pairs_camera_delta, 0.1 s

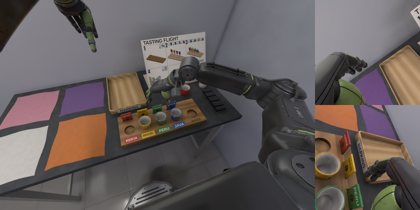R 6 -14 575, 0 64 76, -94 -25 22, 74, tips 15 2 124, 24 91 126, 7 91 126, -10 40 66, -21 39 60. L -224 -225 422, 0 64 77, 31 73 -61, 96, tips 15 12 123, 21 -106 124, 4 -106 125, -13 -107 122, -28 -104 102. Base. Head -18 50. Camera 551, 0 -64 -77

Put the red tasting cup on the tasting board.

R: position x=+25 y=-21 z=+16 rotation rx=-0.1 ry=+0.6 rz=+0.8 grip=+1 thumb thumb_x=+0 thumb_y=+0 thumb_z=+0 index index_x=+0 index_y=+0 index_z=+0 middle middle_x=+0 middle_y=+0 middle_z=+0 ring ring_x=+0 ring_y=+0 ring_z=+0 little little_x=+1 little_y=+0 little_z=+0 | L: position x=+0 y=+0 z=+0 | base forward=+0 left=+0 turn_left=+0.0
